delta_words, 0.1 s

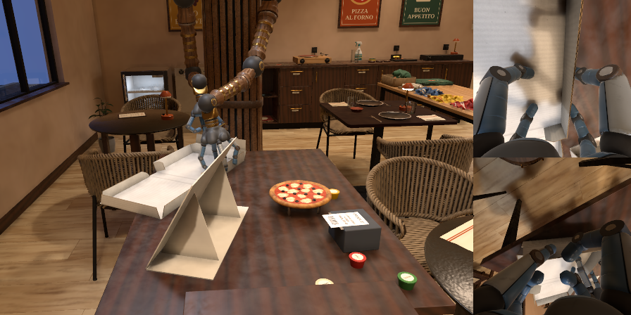R -162 537 1856, 12 94 -32, 35 -34 -87, 16, tips 0 -1 180, 34 0 132, 0 34 132, -35 0 132. L -79 593 1581, 19 98 -10, 94 -15 30, 102, tips 0 61 179, 60 -1 179, 0 -60 179, -61 0 179. Base. Camera 624, -1 33 94, 100 2 0

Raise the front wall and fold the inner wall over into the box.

R left 11 up 6 near 21 tipaway 1 ccw 8 tipleft 1 close 5t500504498i500500500m500500500r500501501 L right 1 down 11 away 2 tipnear 1 tipright 2 open 10t500498500i507497501m498488502r503498500 B500500500
